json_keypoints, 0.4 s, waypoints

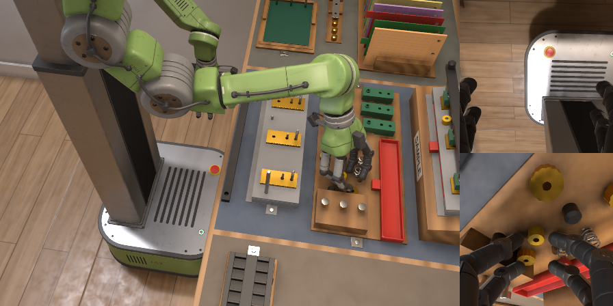R 521 -208 851, 31 -26 -91, 64 77 0, 26, tips 18 -21 147, 18 21 147, -18 21 147, -18 -21 147. L 127 179 602, 0 0 -100, 0 -100 0, 126, tips 18 74 147, 18 -74 147, -18 -74 147, -18 74 147. Base. Camera 357 -750 1692, -10 55 -83, 99 17 -1
{"right": {"points": [483.3, -176.7, 960.8, 505.8, -225.9, 851.2, 535.6, -190.3, 851.2], "thumb": [18.3, -21.0, 146.6], "index": [18.4, 21.4, 146.6], "middle": [-18.4, 21.3, 146.7], "ring": [-18.4, -21.5, 146.6]}, "left": {"points": [126.7, 179.4, 722.5, 126.5, 106.3, 602.5, 126.5, 252.4, 602.5], "thumb": [18.4, 74.0, 146.6], "index": [18.4, -74.1, 146.5], "middle": [-18.4, -74.1, 146.5], "ring": [-18.4, 74.1, 146.5]}, "base": [0.0, 0.0, 0.000]}

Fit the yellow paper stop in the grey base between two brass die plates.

{"right": {"points": [483.3, -176.6, 957.3, 508.8, -222.3, 847.6, 532.9, -193.5, 847.7], "thumb": [18.3, -16.1, 146.6], "index": [18.4, 16.1, 146.4], "middle": [-18.4, 16.3, 146.7], "ring": [-18.4, -16.5, 146.6]}, "left": {"points": [126.7, 179.4, 722.5, 126.5, 106.3, 602.6, 126.4, 252.4, 602.4]}, "base": [-0.1, 0.0, 0.000]}
